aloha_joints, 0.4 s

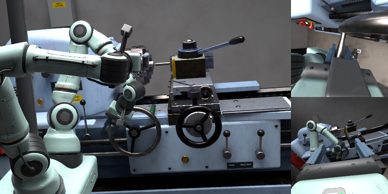R joints -27 -10 -25 110 63 81 83, 288 -67 1309, 3 100 -7, 99 -4 -9, 94. L joints 25 7 28 139 -38 80 116, 130 276 966, -57 34 -75, 80 0 -60, 28. Torso joints 341. Camera 452 -1194 1510, -11 96 -27, 99 8 -9
[0.440, 0.121, 0.486, 2.420, -0.656, 1.400, 2.023, 0.29, -0.476, -0.180, -0.443, 1.913, 1.095, 1.416, 1.457, 1.00, 0.341]

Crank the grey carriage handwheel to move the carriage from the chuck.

[0.401, -0.020, 0.514, 2.313, -0.683, 1.274, 2.039, 0.25, -0.475, -0.174, -0.446, 1.909, 1.097, 1.419, 1.455, 1.00, 0.341]
